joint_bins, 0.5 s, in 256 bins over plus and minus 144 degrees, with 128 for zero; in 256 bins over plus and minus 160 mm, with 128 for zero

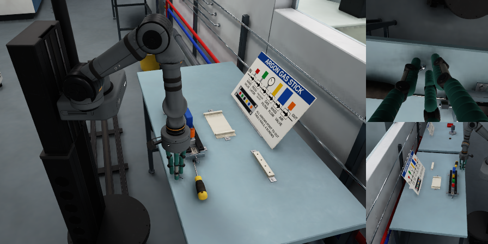R joints 79 -74 48 128 -9 4 -63, 374 -184 22, 0 -1 -100, -90 45 -1, 24. Torso joints 822. Base. Camera 406 -991 846, -1 81 -59, 100 1 0

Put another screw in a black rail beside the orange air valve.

128 128 128 128 128 128 128 49 126 128 128 128
